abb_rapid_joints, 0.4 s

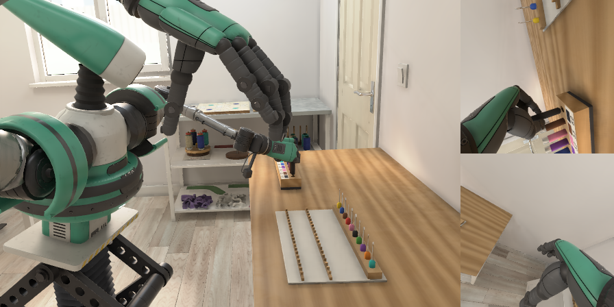R joints 8 121 31 90 114 -79 15, 482 -387 435, 0 0 -100, 100 0 0, 96, tips 15 -12 123, 21 106 124, 4 106 125, -13 107 122, -28 104 102. L joints 91 105 -102 127 5 -57 26, 444 553 101, 18 86 -49, -98 20 0, 2, tips 15 -34 124, 16 -58 126, 6 -45 62, -10 -42 56, -22 -42 51. Torso joints 200. Base. Camera 600 -780 522, -26 92 -28, 97 26 -5
T_ROB_R: MoveAbsJ [8.4,121.0,31.4,89.7,114.2,-79.2,15.5], vmax, fine, tool0;
T_ROB_R: g_MoveTo 96.0;
T_ROB_R: Set_thumb [14.9,-12.0,123.1];
T_ROB_R: Set_index [21.1,105.6,124.2];
T_ROB_R: Set_middle [3.9,106.3,125.3];
T_ROB_R: Set_ring [-12.6,106.7,121.6];
T_ROB_R: Set_little [-28.2,104.4,102.2];
T_ROB_L: MoveAbsJ [91.3,105.2,-102.1,127.0,4.9,-56.8,25.9], vmax, fine, tool0;
T_ROB_L: g_MoveTo 2.5;
T_ROB_L: Set_thumb [15.2,-34.1,124.2];
T_ROB_L: Set_index [15.8,-57.8,125.8];
T_ROB_L: Set_middle [6.5,-45.4,62.4];
T_ROB_L: Set_ring [-9.7,-42.1,56.1];
T_ROB_L: Set_little [-22.0,-41.6,51.0];
Set_torso [199.6];
Set_base [0.0,0.0,0.0];

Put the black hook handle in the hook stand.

T_ROB_L: MoveAbsJ [90.2,104.2,-104.4,125.8,0.4,-56.0,30.5], vmax, fine, tool0;
T_ROB_L: g_MoveTo 0.0;
T_ROB_L: Set_thumb [16.3,-44.4,121.1];
T_ROB_L: Set_index [17.9,-47.0,122.9];
T_ROB_L: Set_middle [6.4,-45.3,62.2];
T_ROB_L: Set_ring [-9.8,-41.9,55.8];
T_ROB_L: Set_little [-21.5,-41.1,51.4];
Set_base [-0.1,0.0,0.0];
